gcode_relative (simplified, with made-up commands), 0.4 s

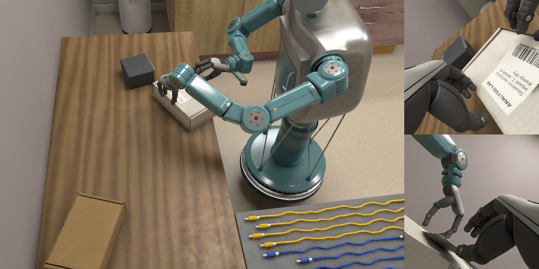R 521 1 897, 86 21 -47, 45 11 88, 25, tips 16 24 124, 21 64 125, 4 64 125. L 642 75 872, 2 3 -100, -43 90 2, 45, tips 15 -19 124, 21 -82 127, 4 -76 126. Base. Camera 732 1087 1940, -14 -60 -79, -99 15 6

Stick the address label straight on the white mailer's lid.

T1 G91 G1 X16.5 Y-67.5 Z13.0 A0.0 B0.0 C0.0 S20.0
T1 M100 (thumb) -0.7 4.7 -0.1
T2 G91 G1 X-27.4 Y-6.5 Z10.5 A-0.2 B0.1 C18.0 S41.0
T2 M100 (index) 0.2 6.7 -0.7
T2 M100 (middle) 0.7 2.4 -0.3
